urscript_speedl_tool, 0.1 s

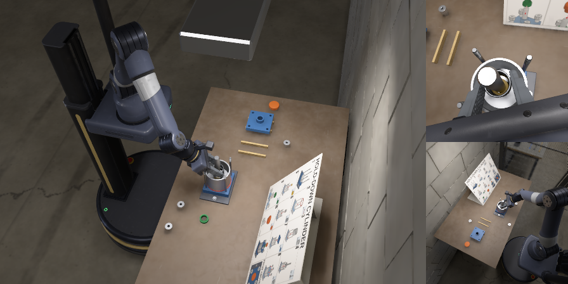R -47 1230 852, 61 79 7, 17 -4 -99, 41. Base. Camera 1345, -4 78 62, 100 5 0

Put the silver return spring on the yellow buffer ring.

speedl(in_tool([-0.011, 0.002, 0.027, 0.00, 0.00, 0.00]), a=5)
rq_move(190)
set_base([0.000, 0.000, 0.00])
